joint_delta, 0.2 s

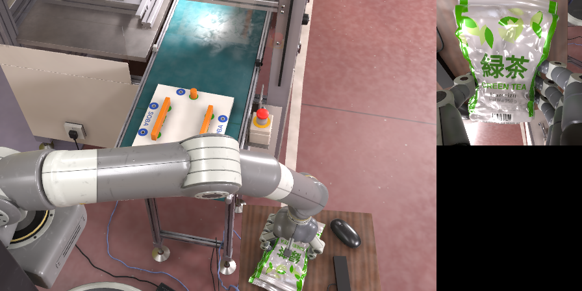R joints 73 75 21 76 -47 42 -133, 376 -529 42, 0 2 -100, 8 100 2, 86, tips 0 -62 176, 30 48 178, 0 47 178, -30 48 178. Torso joints 920. Base. Camera -275 -526 1326, 57 19 -80, 32 -95 1

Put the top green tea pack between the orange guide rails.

R500499500502500500500480t500509500i500496500m500496500r500496500 B500500500
